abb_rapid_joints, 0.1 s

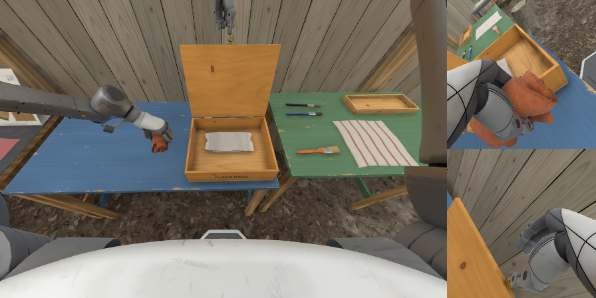R joints 120 32 -111 65 117 -40 21, 829 -3 484, 9 0 -100, 85 52 7, 40, tips 14 23 134, 25 79 135, 6 78 135, -11 79 132. L joints 88 75 -123 103 -27 34 81, 517 264 172, 0 1 -100, 1 100 1, 20, tips 15 -28 134, 25 -65 135, 6 -63 135, -12 -59 132. Torso joints 798. Base. Head 0 55. Camera 129 3 685, 57 0 -82, 0 -100 0
T_ROB_R: MoveAbsJ [119.6,32.2,-111.3,65.2,116.8,-39.9,20.9], vmax, fine, tool0;
T_ROB_R: g_MoveTo 39.6;
T_ROB_R: Set_thumb [14.0,22.7,133.6];
T_ROB_R: Set_index [24.5,78.8,135.3];
T_ROB_R: Set_middle [6.4,78.2,135.0];
T_ROB_R: Set_ring [-11.3,79.1,131.5];
T_ROB_L: MoveAbsJ [88.2,75.4,-123.4,103.0,-27.0,34.2,81.4], vmax, fine, tool0;
T_ROB_L: g_MoveTo 19.7;
T_ROB_L: Set_thumb [14.8,-28.0,134.3];
T_ROB_L: Set_index [25.2,-64.5,135.2];
T_ROB_L: Set_middle [6.1,-63.3,135.3];
T_ROB_L: Set_ring [-11.7,-58.7,131.7];
Set_torso [797.8];
Set_base [0.0,0.0,0.0];
Set_head [0.0,55.0];

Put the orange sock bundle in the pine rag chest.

T_ROB_R: MoveAbsJ [119.6,32.2,-111.3,65.2,116.7,-39.8,21.0], vmax, fine, tool0;
T_ROB_R: Set_thumb [13.5,22.7,133.6];
T_ROB_R: Set_index [25.0,78.8,136.0];
T_ROB_R: Set_middle [6.5,77.8,134.9];
T_ROB_R: Set_ring [-11.3,79.1,131.6];
T_ROB_L: MoveAbsJ [90.2,70.7,-123.9,107.1,-28.0,27.5,87.8], vmax, fine, tool0;
T_ROB_L: g_MoveTo 5.0;
T_ROB_L: Set_thumb [15.6,-31.1,133.8];
T_ROB_L: Set_index [25.0,-63.0,134.8];
T_ROB_L: Set_middle [6.1,-62.3,135.0];
T_ROB_L: Set_ring [-11.7,-57.6,131.2];
Set_base [0.0,0.1,0.0];
